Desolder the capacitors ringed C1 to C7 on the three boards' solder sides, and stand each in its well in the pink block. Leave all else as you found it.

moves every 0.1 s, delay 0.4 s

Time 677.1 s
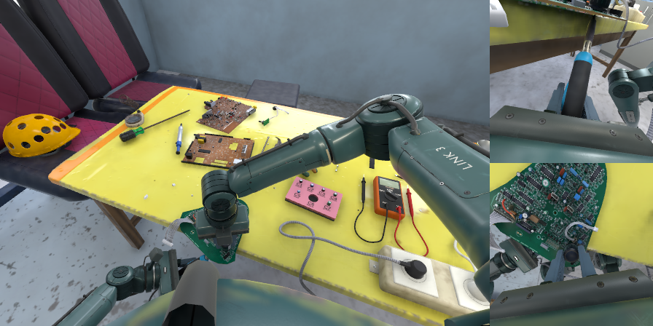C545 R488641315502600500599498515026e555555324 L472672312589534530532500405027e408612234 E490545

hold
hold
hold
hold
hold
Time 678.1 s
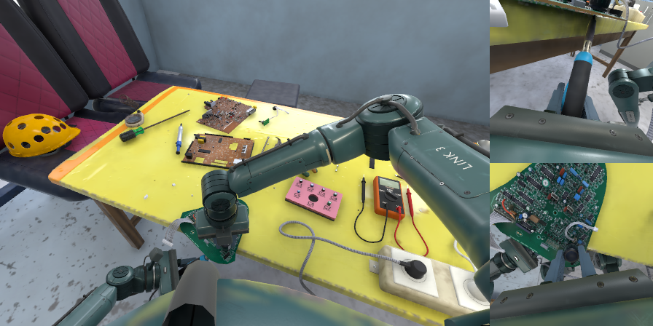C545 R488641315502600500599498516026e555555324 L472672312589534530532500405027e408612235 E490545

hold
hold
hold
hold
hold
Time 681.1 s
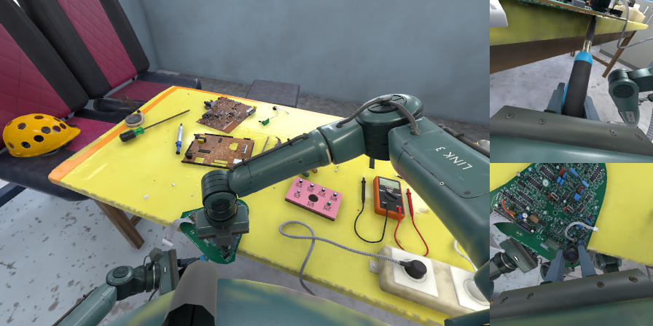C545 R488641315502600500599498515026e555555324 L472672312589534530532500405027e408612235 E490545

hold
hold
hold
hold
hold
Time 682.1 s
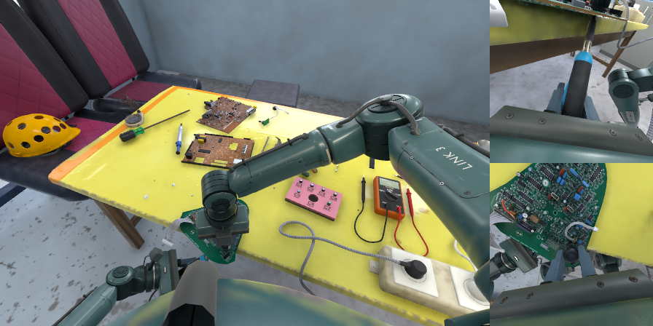C545 R488641315502600500599498516026e555555324 L472672312589534530532500405027e408612235 E490545

hold
hold
hold
hold
hold
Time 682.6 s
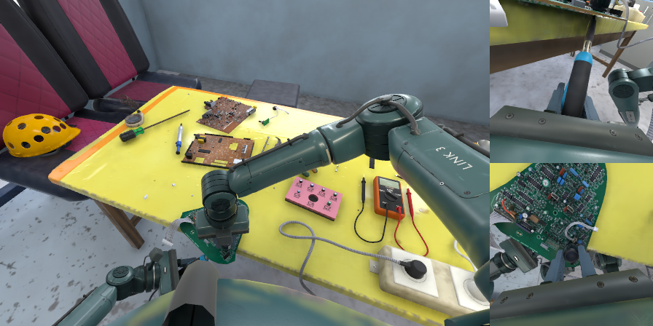C545 R488641315502600500599498516026e555555324 L472672312589534530532500405027e408612235 E490545

hold
hold
hold
hold
hold
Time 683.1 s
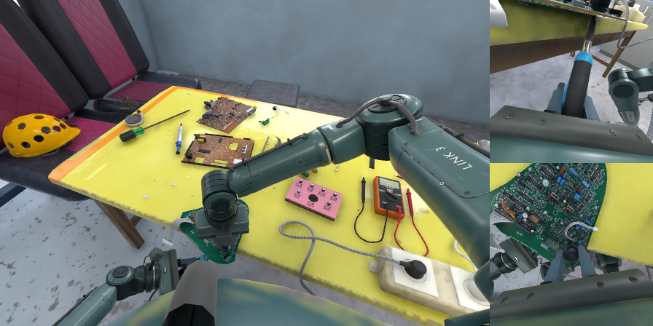C545 R488641315502600500599498516026e555555324 L472672312589534530532500405027e408612235 E490545

hold
hold
hold
hold
hold
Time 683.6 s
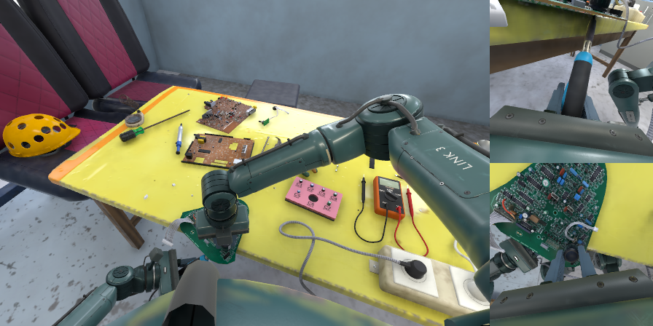C545 R488641315502600500599498516026e555555324 L472672312589534530532500405027e408612235 E490545

hold
hold
hold
hold
hold
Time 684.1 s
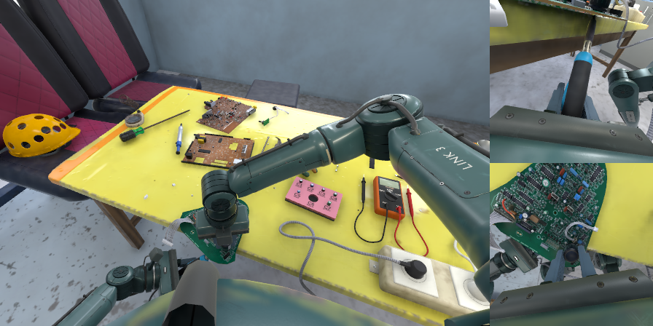C545 R488641315502600500599498516026e555555324 L472672312589534530532500405027e408612235 E490545

hold
hold
hold
hold
hold
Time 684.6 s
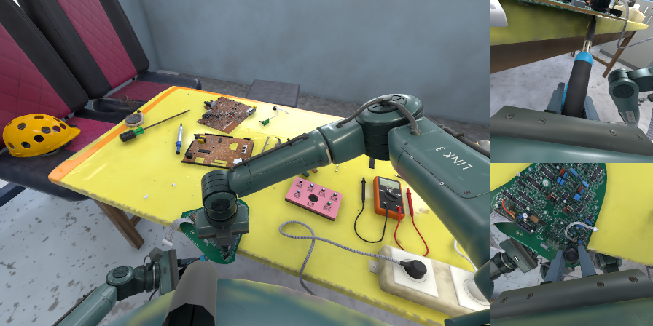C545 R488641315502600500599498516026e555555324 L472672312589534530532500405027e408612235 E490545

hold
hold
hold
hold
hold
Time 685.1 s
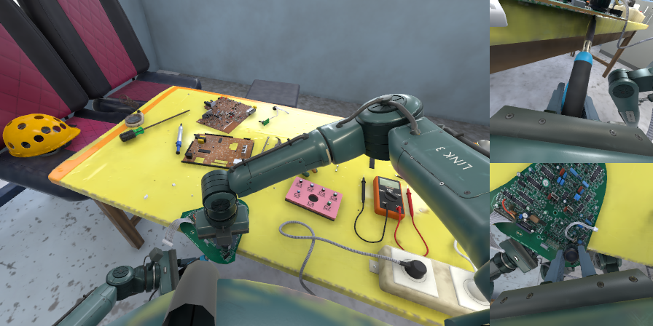C545 R488641315502600500599498516026e555555324 L472672312589534530532500405027e408612235 E490545

hold
hold
hold
hold
hold
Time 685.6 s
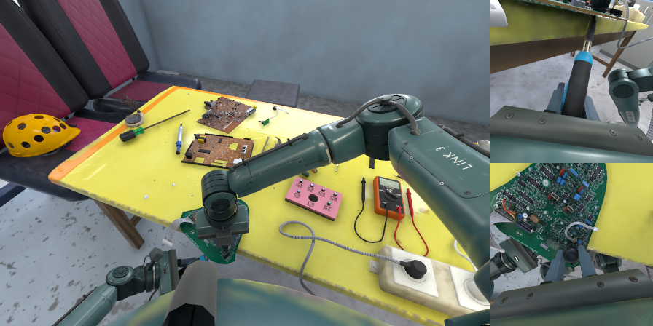C545 R488641315502600500599498516026e555555324 L472672312589534530532500405027e408612235 E490545

hold
hold
hold
hold
hold
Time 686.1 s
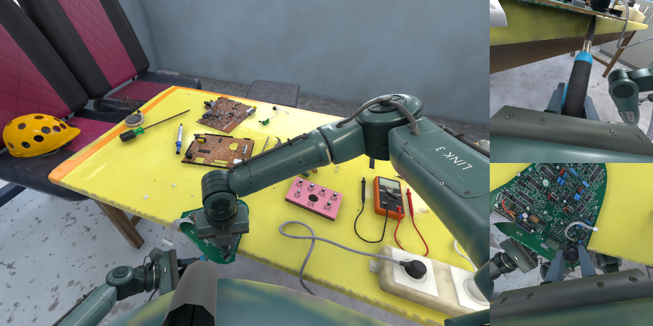C545 R488641315502600500599498516026e555555324 L472672312589534530532500405027e408612235 E490545

hold
hold
hold
hold
hold
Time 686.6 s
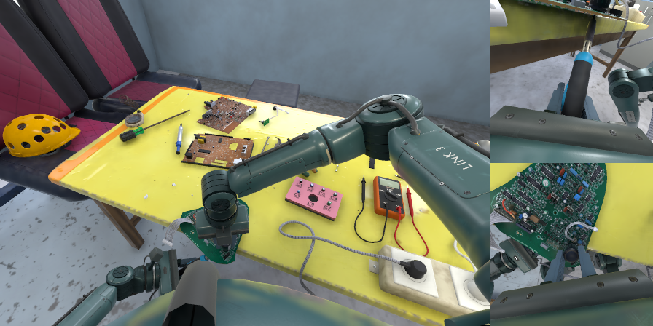C545 R488641315502600500599498516026e555555324 L472672312589534530532500405027e408612235 E490545

hold
hold
hold
hold
hold
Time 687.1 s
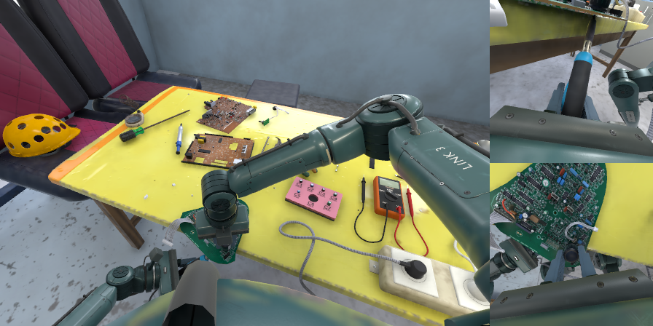C545 R488641315502600500599498516026e555555324 L472672312589534530532500405027e408612235 E490545

hold
hold
hold
hold
hold
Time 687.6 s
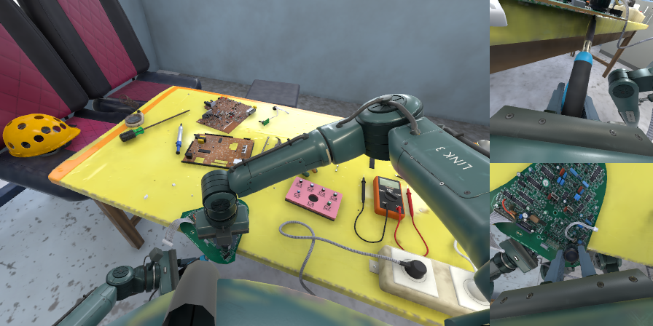C545 R488641315502600500599498516026e555555324 L472672312589534530532500405027e408612235 E490545

hold
hold
hold
hold
hold
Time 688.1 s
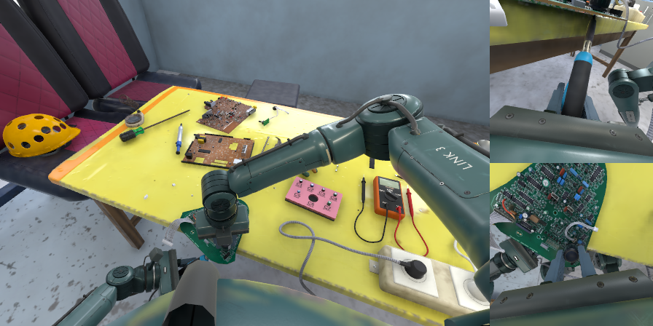C545 R488641315502600500599498516026e555555324 L472672312589534530532500405027e408612235 E490545

hold
hold
hold
hold
hold
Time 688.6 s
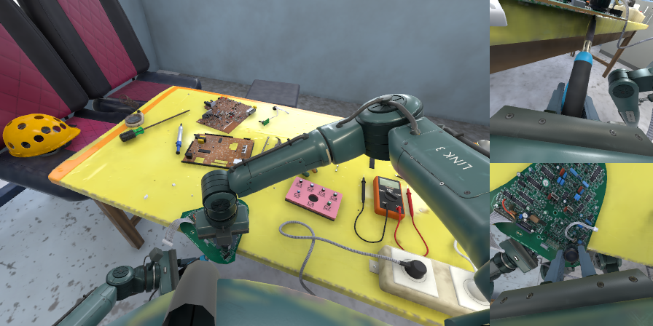C545 R488641315502600500599498516026e555555324 L472672312589534530532500405027e408612235 E490545

hold
hold
hold
hold
hold
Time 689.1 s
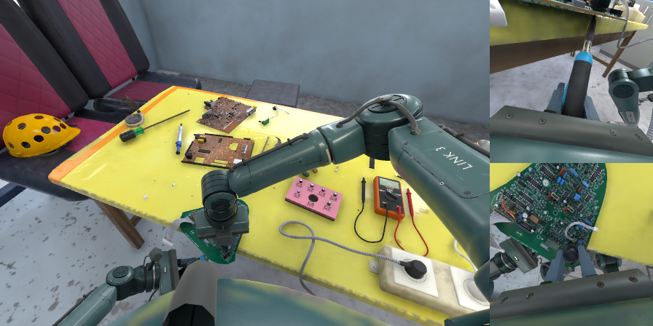C545 R488641315502600500599498516026e555555324 L472672312589534530532500405027e408612235 E490545

hold
hold
hold
hold
hold
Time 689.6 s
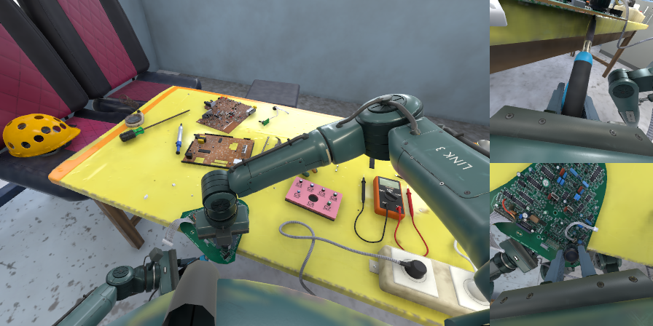C545 R488641315502600500599498516026e555555324 L472672312589534530532500405027e408612235 E490545

hold
hold
hold
hold
hold
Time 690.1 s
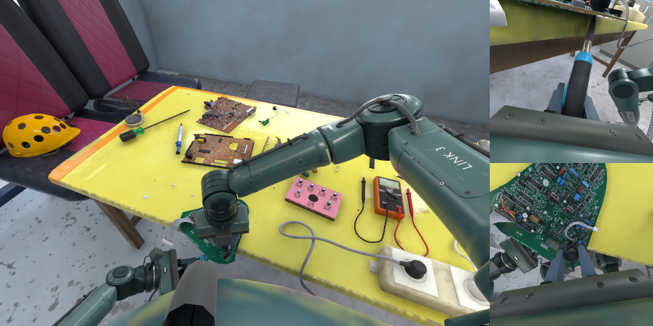C545 R488641315502600500599498516026e555555324 L472672312589534530532500405027e408612235 E490545

hold
hold
hold
hold
hold
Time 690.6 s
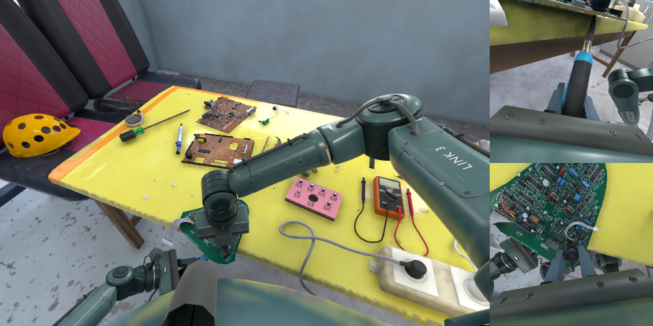C545 R488641315502600500599498516026e555555324 L472672312589534530532500405027e408612235 E490545

hold
hold
hold
hold
hold
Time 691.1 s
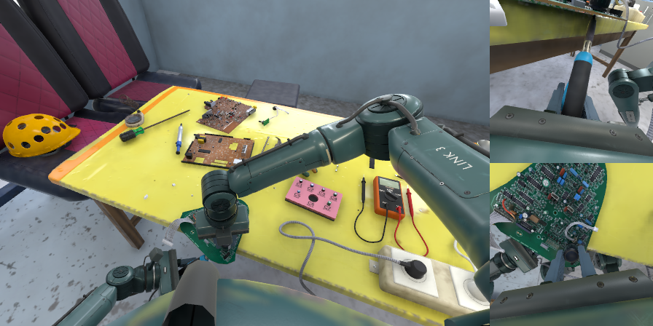C545 R488641315502600500599498516026e555555324 L472672312589534530532500405027e408612235 E490545

hold
hold
hold
hold
R500498500
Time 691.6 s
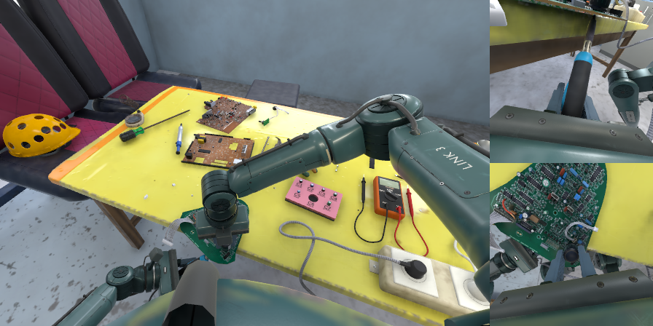C545 R488641315502600500599498516026e555555324 L472672312589534530532500405027e408612235 E490545

R500496500 L500501500
hold
hold
R499499500502500500500
R499499500503500500500e496494501
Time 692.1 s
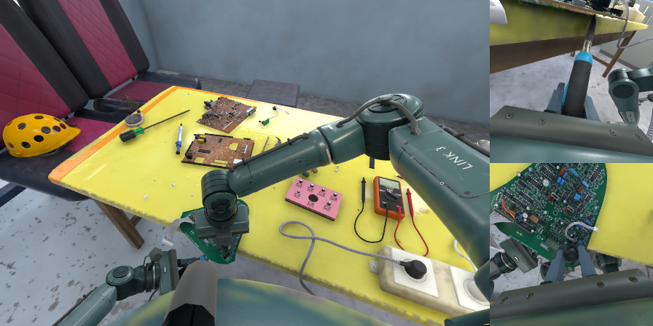C545 R488641315502600500599498516026e555555324 L472672312589534530532500405027e408612235 E490545

R500499500501500500500e498495501
R500500500498500501500
R500500501496500502500
R500499501497500502500
R500499500500500500500
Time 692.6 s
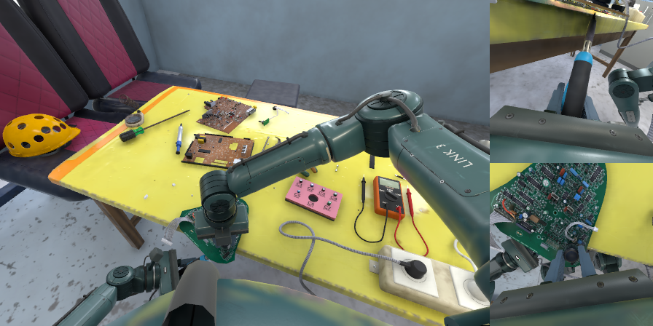C545 R488640315502600502599498516026e555554324 L472672312589534530532500405027e408612235 E490545

R500500499502500499500
R500502499503500499500
R500503500
hold
hold
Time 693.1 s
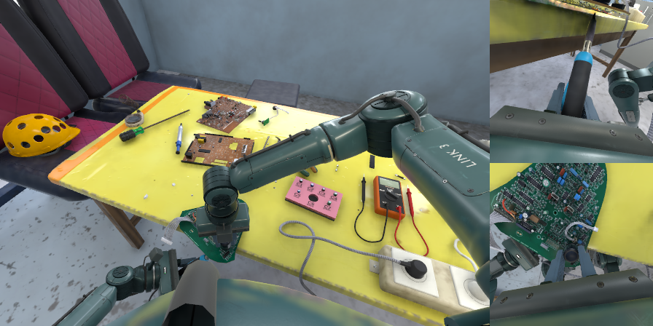C545 R488640315501600499599499515026e556554324 L472672312589534530532500405027e408612234 E490545

hold
hold
hold
hold
hold
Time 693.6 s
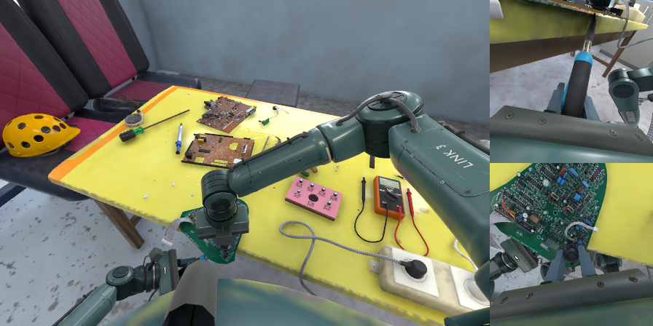C545 R488641315501600500599499515026e555554324 L472672312589534530532500405027e408612234 E490545

hold
L501500499
hold
L501499499
hold
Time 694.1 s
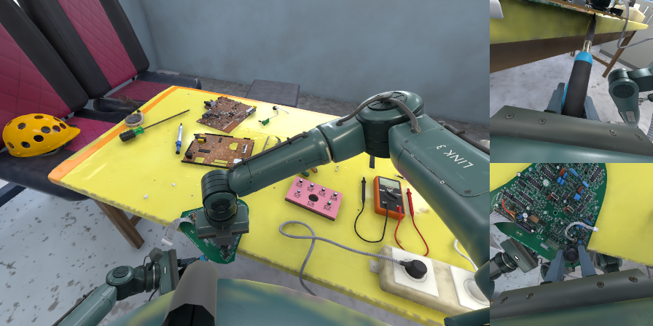C545 R488641315501600500599499515026e555554324 L472672312589534530532500405027e408612234 E490545

L500499500
L500499500
hold
hold
hold
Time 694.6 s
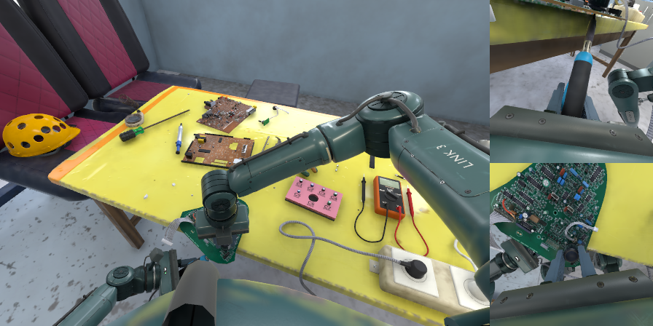C545 R488641315501600500599499515026e555554324 L472672312589534530532500405027e408612234 E490545

hold
hold
hold
hold
hold
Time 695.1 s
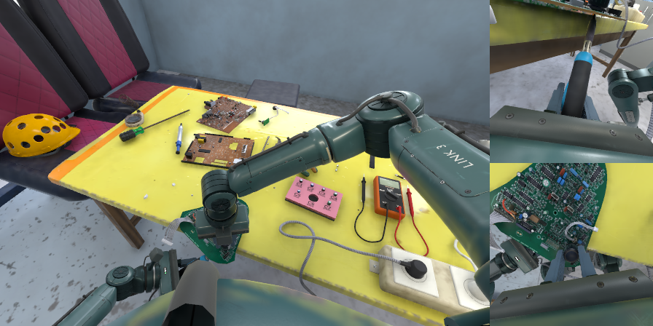C545 R488641315501600500599499515026e555554324 L472672312589534530532500405027e408612234 E490545

hold
hold
hold
hold
L500499500
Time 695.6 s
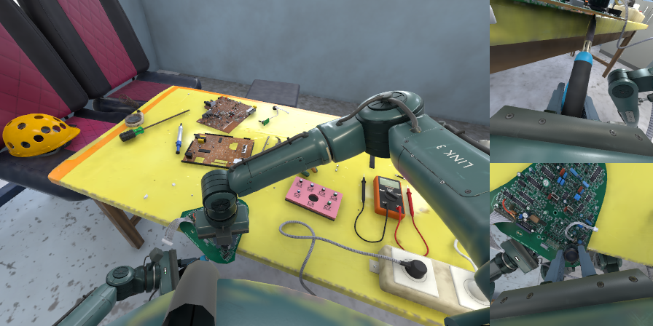C545 R488641315501600500599499515026e555554324 L472672312589534530532500405027e408612234 E490545

hold
hold
L501499500500499499500
hold
hold
